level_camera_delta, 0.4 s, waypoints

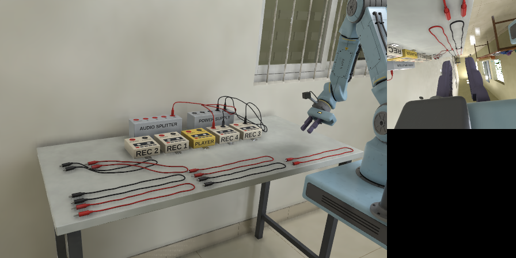R 445 393 1175, -63 67 -38, 51 -1 -86, 20. Base. Camera 519, 2 33 94, 100 -5 0

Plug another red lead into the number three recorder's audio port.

R509503492497504504500 B500500500
